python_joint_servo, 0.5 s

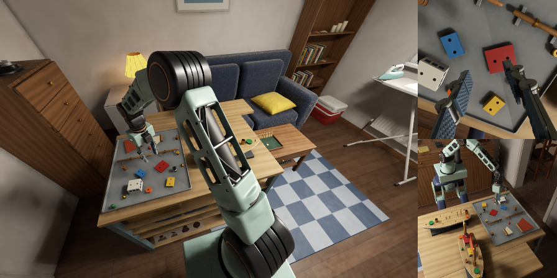R joints -19 40 15 88 -12 50 -4, 523 275 960, 4 3 -100, 65 -76 0, 51. Torso joints 394. Base. Head -16 45. Camera -2 113 1533, 68 -19 -71, -27 -96 0
arm.servo_j([-0.330, 0.700, 0.253, 1.542, -0.201, 0.880, -0.063])
arm.gripper.move(0.051)
torso.move(0.394)
base.move(0.000, 0.000, 0.000)
head.move(-0.277, 0.785)

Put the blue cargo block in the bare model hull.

arm.servo_j([-0.486, 0.903, 0.240, 1.348, -0.240, 0.907, 0.017])
